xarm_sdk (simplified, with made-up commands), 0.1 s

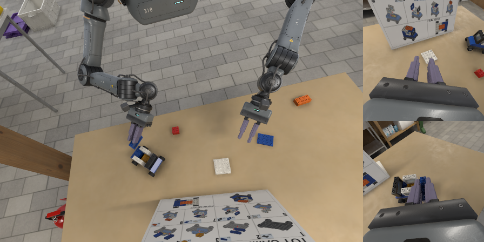R 561 -247 128, 64 -54 -54, -65 -76 0, 14. L 660 181 135, 63 -53 -57, -65 -76 0, 24. Camera 899 2 785, -49 -5 -87, 17 97 -15
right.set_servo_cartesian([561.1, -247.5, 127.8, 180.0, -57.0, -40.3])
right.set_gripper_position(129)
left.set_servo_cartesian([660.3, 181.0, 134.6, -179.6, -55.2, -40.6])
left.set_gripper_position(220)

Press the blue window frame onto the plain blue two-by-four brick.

right.set_servo_cartesian([566.9, -248.3, 126.8, 180.0, -57.0, -41.8])
right.set_gripper_position(1)
left.set_servo_cartesian([659.8, 181.1, 134.3, -179.7, -55.1, -40.6])
